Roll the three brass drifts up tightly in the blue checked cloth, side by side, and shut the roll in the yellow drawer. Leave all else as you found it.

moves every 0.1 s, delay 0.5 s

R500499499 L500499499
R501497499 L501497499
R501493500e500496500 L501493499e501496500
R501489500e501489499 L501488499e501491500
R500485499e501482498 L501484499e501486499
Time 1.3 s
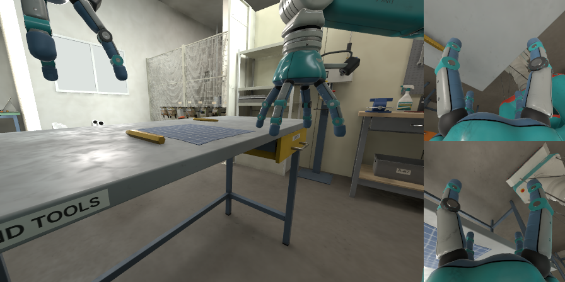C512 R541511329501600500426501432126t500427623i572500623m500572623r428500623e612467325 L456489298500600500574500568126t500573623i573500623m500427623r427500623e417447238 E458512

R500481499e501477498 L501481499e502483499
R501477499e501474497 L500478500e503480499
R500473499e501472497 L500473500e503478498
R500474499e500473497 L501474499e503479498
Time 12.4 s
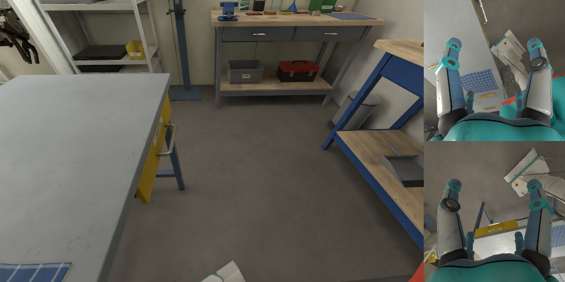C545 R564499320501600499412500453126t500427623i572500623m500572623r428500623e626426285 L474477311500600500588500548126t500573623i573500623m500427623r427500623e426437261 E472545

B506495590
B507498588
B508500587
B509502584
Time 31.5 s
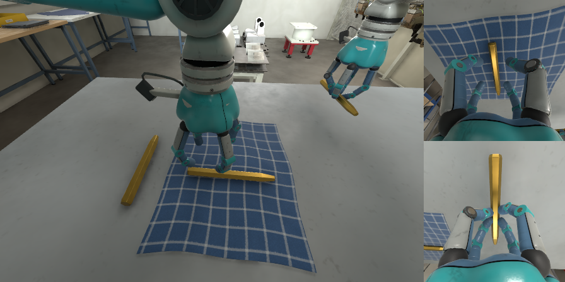C545 R583555347500600500570500429014t500489621i517500622m500516622r488500622e605492279 L500554297500600500449500586055t500534623i534500623m500466623r466500623e428491301 E506545

Rt499518488i470502476m496466474r530502476 L484499501500517500500
Rt499518489i470502476m496466474r530502476 L484498501500518500500e486490500
Rt499518489i470502476m496466474r530502476 L483498502500518500500
Rt499517489i470502476m496466474r530502476 L484499501500517500500
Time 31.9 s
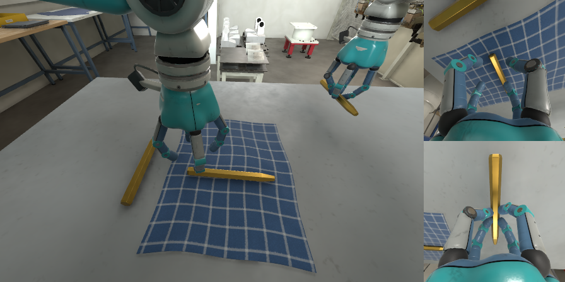C545 R583555347500600500570500429014t500489621i517500622m500516622r488500622e605492279 L493554298500600500474500597056t500535623i535500623m500465623r466500623e422488301 E506545

Rt499518489i470502476m496466474r529502477 L484499501500517500500
Rt499518489i470502476m496466474r529502477 L484499501500518500500
Rt499518488i470502476m496466474r530502476 L484498502500518500500
Rt499518489i470502476m496466474r530502476 L484498502500517500500
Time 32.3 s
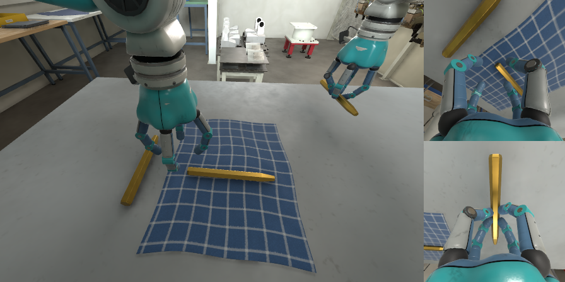C545 R583555347500600500570500429014t500489621i517500622m500516622r488500622e605492279 L486554299500600500502500600056t500535623i535500623m500465623r466500623e415485301 E506545

Rt499517488i470502476m496466474r530502476 L484499501500517500500
Rt499517489i470502476m496466474r529502477 L484499501500518500500
Rt499517489i470502476m496466474r529502477 L484498502500518500500
Rt499517489i470502476m496466474r530502476 L484498501500517500500
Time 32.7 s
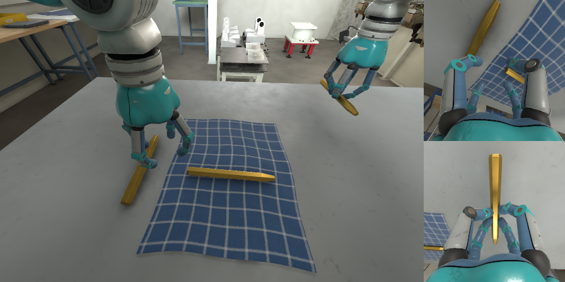C545 R583555347500600500570500429014t500489621i517500622m500516622r488500622e605492279 L478554300500600500528500596056t500535623i535500623m500465623r466500623e409482300 E506545

Rt499517489i470502476m496466474r530502476 L484499501500517500500
Rt499517489i470502476m496466474r530502476 L484499501500516500500
Rt499517489i470502476m496466474r530502477 L490499500500510500500
Rt499517489i470502476m496466474r529502477
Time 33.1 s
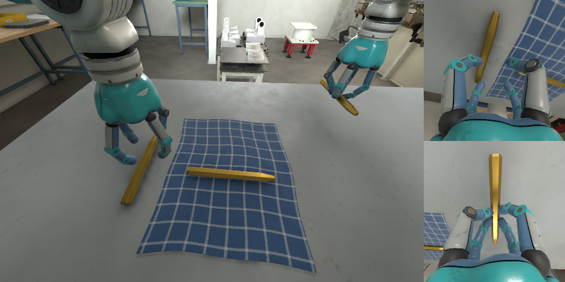C545 R583555347500600500570500429014t500489621i517500622m500516622r488500622e605492279 L471554301500600500553500585056t500535623i535500623m500465623r466500623e402479298 E506545

Rt499517489i470502476m496466474r530502476 L500498499500501500500
Rt499517489i470502476m495466474r530502476
Rt499517489i470502476m495466474r530502476
Rt499517489i470502476m495466474r530502477 L500501499
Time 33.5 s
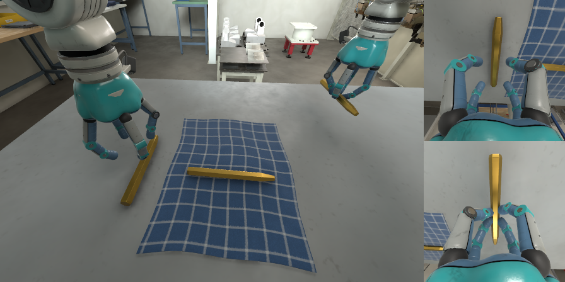C545 R583555347500600500570500429014t500489621i517500622m500516622r488500622e605492279 L464554302500600500573500568056t500535623i535500623m500465623r466500623e396476296 E506545

Rt499517489i470502476m495466474r529502477 L503515498
Rt499517489i470502476m495466474r530502476 L506528497e510517502
Rt499517489i470502476m495466474r530502476 L504527497
Rt498517489i470502476m495466474r530502476 L502519498
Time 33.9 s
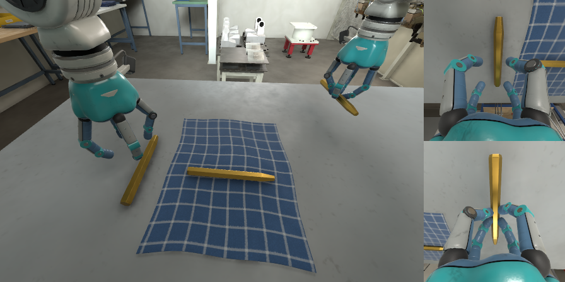C545 R583555347500600500570500429014t500489621i517500622m500516622r488500622e605492279 L464553302500600500576500565056t500535623i535500623m500465623r466500623e396476296 E506545

Rt498517490i470502476m495466474r529502477 L500516498
Rt498517490i470502476m495466474r529502477 L500514499
Rt498517490i470502476m495466474r530502477 L500508499
Rt498517489i470502476m495466474r529502477
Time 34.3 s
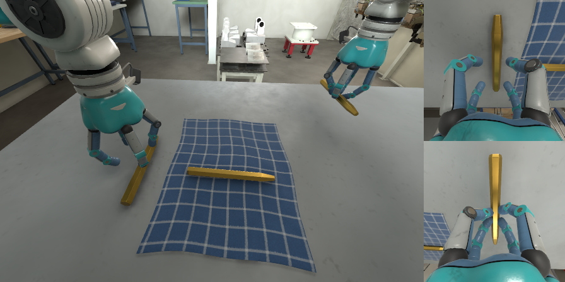C545 R583555347500600500570500429014t500489621i517500622m500516622r488500622e605492279 L465560302500600500576500566056t500535623i535500623m500465623r466500623e398480296 E506545

Rt498517489i470502476m495466474r529502477
Rt498517489i470502476m495466474r529502477
Rt498517489i470502476m495466474r530502477
Rt498517490i470502476m495466474r530502477 L499498499
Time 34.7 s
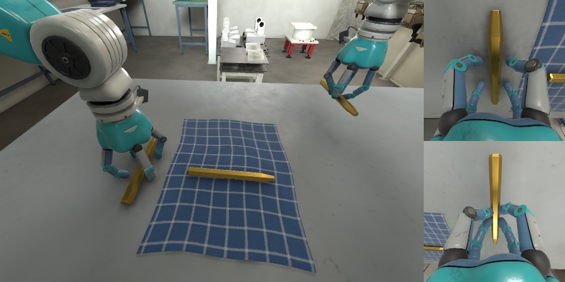C545 R583555347500600500570500429014t500489621i517500622m500516622r488500622e605492279 L465569302500600500576500566056t500535623i535500623m500465623r466500623e400485296 E506545

Rt498517490i470502476m495466474r530502477 L499496499t500496500i496500500m500504500r504500500
Rt498517489i470502476m495466474r529502477 L500496499t500495500i495500500m500505500
Rt498517489i470502476m495466474r529502477 Lm500505500r504500500
Rt498517489i470502476m495466474r529502477 Lt500495500i495500500m500505500r504500500
Rt498517490i470502476m495466474r529502477 Lt500495500i495500500m500505500r504500500
Rt498517490i470502476m495466474r529502477 Lt500495500i495500500m500505500r504500500
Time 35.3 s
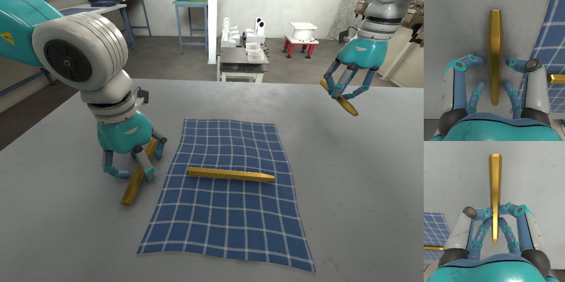C545 R583555347500600500570500429014t500489621i517500622m500516622r488500622e605492279 L465568302500600500576500565056t500534623i534500623m500465623r466500623e400485296 E506545

Rt498517490i470502476m495466474r529502477 Lt500495500i495500500m500505500r504500500
Rt498517489i470502476m495466474r529502477 Lt500495500i495500500m500505500r504500500
Rt498517489i470502476m495466474r529502477 Lt500499500i495500500m500505500r504500500
Rt498517489i470502476m495466474r529502477 Lt500501500i495500500m500505500r504500500
